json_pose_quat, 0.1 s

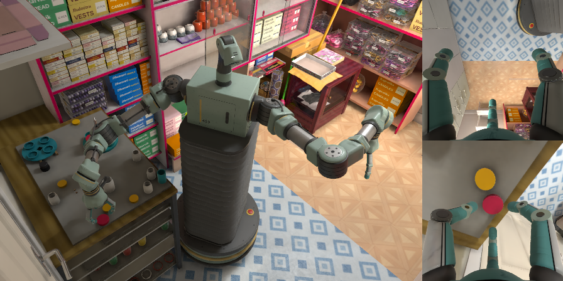R 564 -331 73, 0 0 -100, 51 86 0, 62, tips 0 -39 147, 33 20 147, -33 20 146. L 49 608 244, 0 0 -100, 0 -100 0, 142, tips 0 82 147, 71 -41 147, -71 -41 147. Base. Camera 1146 337 1270, -67 -23 -70, -35 94 3
{"right": {"position": [0.564, -0.331, 0.073], "rotation": [0.003, -0.265, -0.964, -0.001], "gripper": 0.062, "thumb": [0.000, -0.039, 0.147], "index": [0.033, 0.020, 0.147], "middle": [-0.033, 0.020, 0.146]}, "left": {"position": [0.049, 0.608, 0.244], "rotation": [0.001, 1.000, 0.000, -0.001], "gripper": 0.142, "thumb": [0.000, 0.082, 0.147], "index": [0.071, -0.041, 0.147], "middle": [-0.071, -0.041, 0.147]}, "base": [0.000, 0.000, 0.000]}

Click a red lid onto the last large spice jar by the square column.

{"right": {"position": [0.563, -0.331, 0.060], "gripper": 0.065, "thumb": [0.000, -0.041, 0.147], "index": [0.035, 0.021, 0.147], "middle": [-0.035, 0.020, 0.147]}}
